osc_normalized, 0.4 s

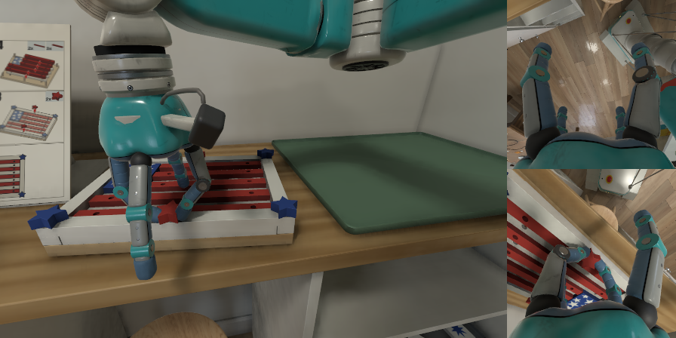R 372 -113 52, -3 -4 -100, 55 84 -5, 10, tips 0 -11 121, 75 0 121, 0 12 121, -76 0 122. L 331 249 203, 0 0 -100, 0 -100 0, 126, tips 0 73 123, 73 0 123, 0 -73 123, -73 0 123. Base. Head -38 24. Camera 148 -56 199, 72 -56 -41, -62 -79 0

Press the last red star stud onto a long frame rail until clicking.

[-0.005, 0.005, 0.015, 0.000, 0.000, 0.000, 1.00, 0.000, 0.000, 0.000, 0.000, 0.000, 0.000, 0.000, 0.000, 0.000, 0.000, 0.000, 0.000, 0.000, 0.000, 0.000, 0.000, 0.000, 0.000, -1.00, 0.000, 0.000, 0.000, 0.000, 0.000, 0.000, 0.000, 0.000, 0.000, 0.000, 0.000, 0.000, 0.000, 0.000, 0.000, 0.000, 0.000]
